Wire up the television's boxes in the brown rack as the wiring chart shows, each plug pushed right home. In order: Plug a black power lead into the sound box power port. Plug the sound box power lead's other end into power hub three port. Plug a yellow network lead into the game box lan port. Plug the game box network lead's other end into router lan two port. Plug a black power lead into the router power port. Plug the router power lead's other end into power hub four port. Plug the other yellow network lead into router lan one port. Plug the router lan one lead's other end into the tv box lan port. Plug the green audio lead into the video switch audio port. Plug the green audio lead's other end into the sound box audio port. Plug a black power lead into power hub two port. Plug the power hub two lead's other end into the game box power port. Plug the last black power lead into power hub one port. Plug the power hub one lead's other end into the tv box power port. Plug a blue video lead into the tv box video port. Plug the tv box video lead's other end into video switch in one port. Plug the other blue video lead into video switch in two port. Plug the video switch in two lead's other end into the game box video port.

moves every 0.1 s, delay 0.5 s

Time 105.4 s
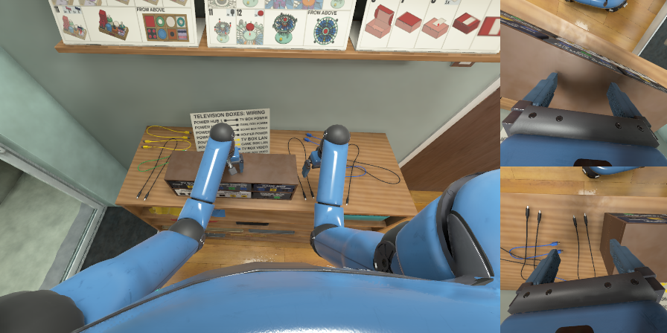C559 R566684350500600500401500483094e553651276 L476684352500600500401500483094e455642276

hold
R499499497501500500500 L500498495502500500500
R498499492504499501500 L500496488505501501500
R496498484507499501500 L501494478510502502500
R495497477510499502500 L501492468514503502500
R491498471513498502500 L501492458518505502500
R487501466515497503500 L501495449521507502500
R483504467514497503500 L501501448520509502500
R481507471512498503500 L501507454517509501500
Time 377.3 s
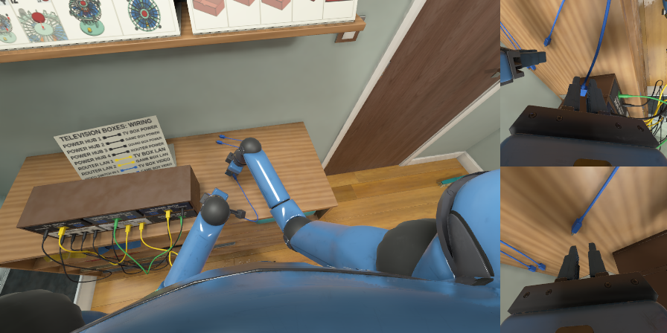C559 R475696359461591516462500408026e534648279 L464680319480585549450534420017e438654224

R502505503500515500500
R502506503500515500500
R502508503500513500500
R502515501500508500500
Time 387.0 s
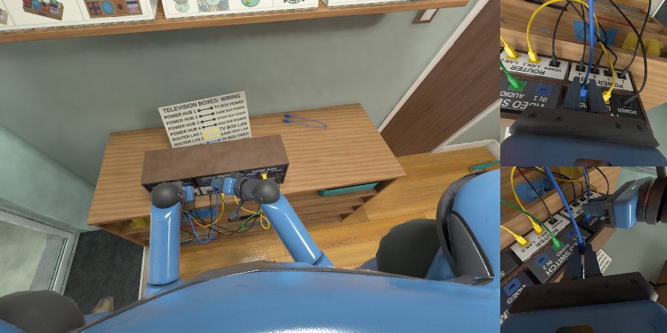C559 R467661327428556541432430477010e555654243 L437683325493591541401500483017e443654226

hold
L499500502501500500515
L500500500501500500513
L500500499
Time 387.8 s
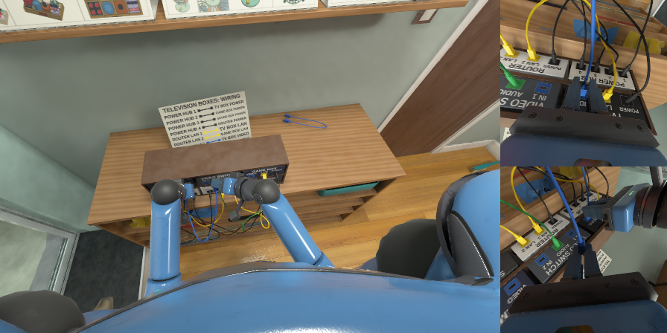C559 R467661327428556541432430477010e555654243 L436683327493591541401500483019e443654227

L503481491501500498503
L506473485503501492500
L509468481505502486500
L514467483508503480500
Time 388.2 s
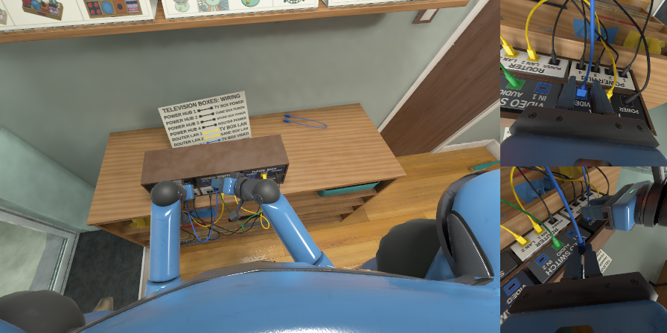C559 R467661327428556541432430477010e555654243 L437683326493591541401500483030e443654226

L518468488511503476500
L525472490512504475500
L532477492512504475500
L535484492510503477500
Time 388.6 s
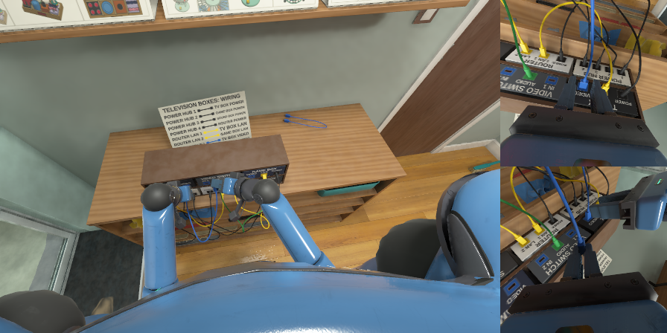C559 R467661327428556541432430477010e555654242 L439672320504589545402512485033e444654222

L534491492507501480500
R500500500499500499500 L528495493504500483500
L520497494502500487500
L510499497
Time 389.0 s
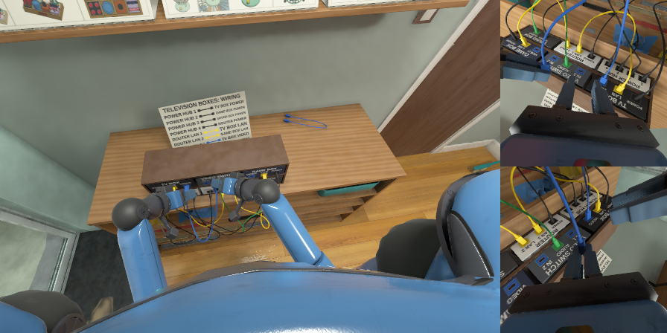C559 R467661327428556541432430477010e555654243 L450659315537573558413548495033e449652213

hold
L501500500
hold
L501501501
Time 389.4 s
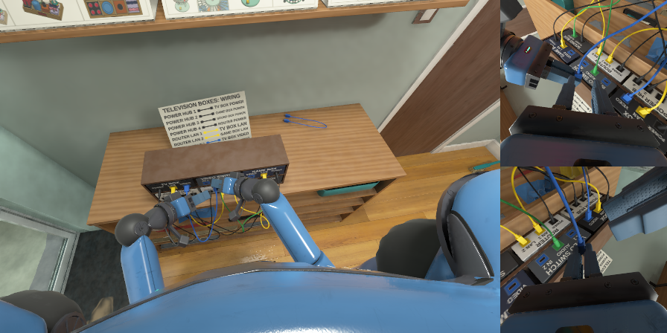C559 R467661327429557540432430478010e554654243 L462656312554557562428569500033e451649203

L507507509499501499500
L513512516
L514513517499500500500
L512512514499500500500
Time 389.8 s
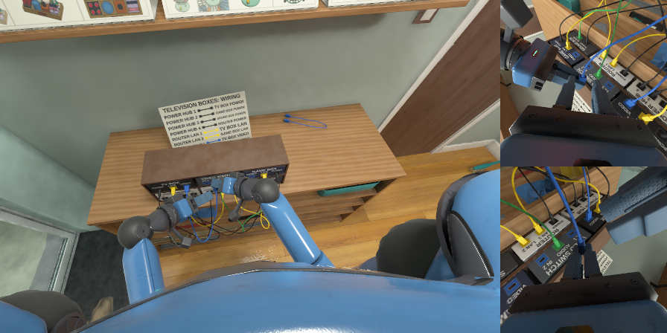C559 R467661327429557540432430478010e554654243 L463656312555556562428570500033e451649202

R498498498500499501500 L509509510
R497497495 L507506509500499500468
L505504507
hold
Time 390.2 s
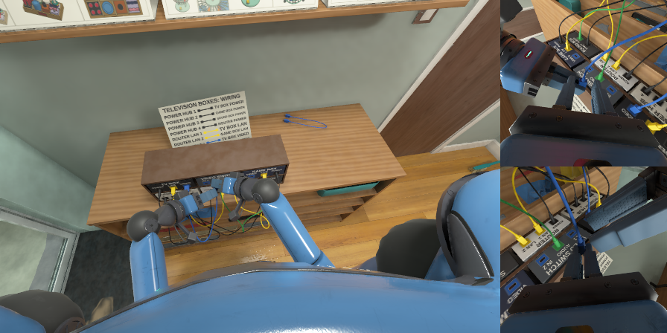C559 R467662328429558541431431478010e554654243 L467660317556556561429570500032e447651206

hold
hold
hold
hold
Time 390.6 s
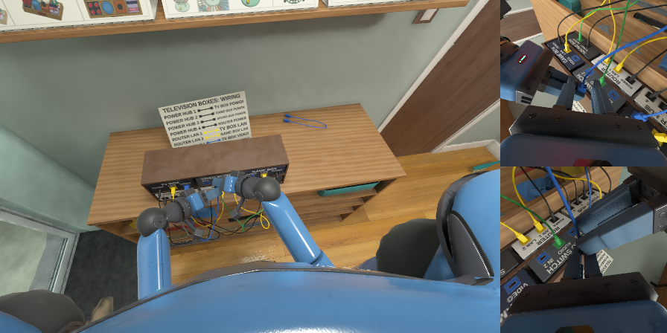C559 R467661328428557540432430477010e554654244 L470663319556556561429571499032e446651207

hold
L500500502
hold
hold
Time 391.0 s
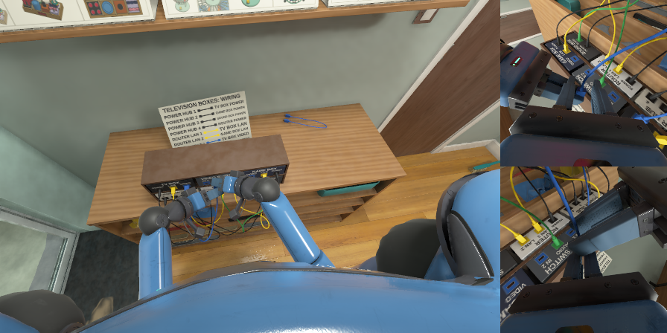C559 R467661328428557541432430477010e554654243 L470663319556557561429571500030e446651207

hold
hold
R499500497500499500515
R500500497500499500514
L500500502500500500500
R500500497499500500500
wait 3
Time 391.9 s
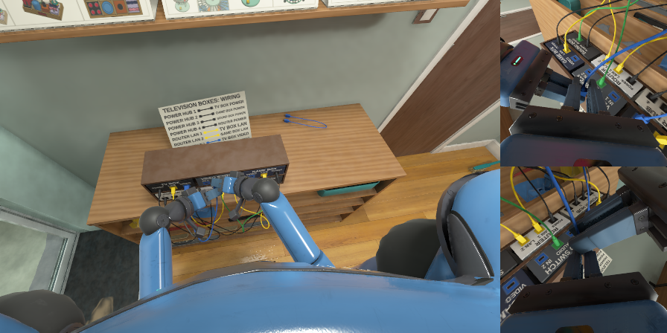C559 R467661328429557541432431477010e554654243 L470663320556557561429570499017e445651207

hold
L500499500
hold
R502498499
R506495496
R511491493
R517487490
R517486490
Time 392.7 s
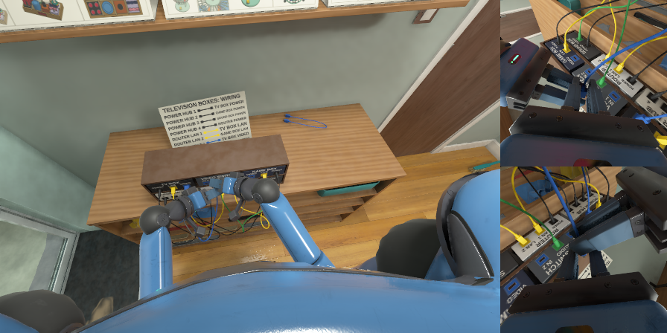C559 R467661327428557540432430478024e554654243 L470663320556557561429570499017e445651208

R510492494
hold
hold
hold
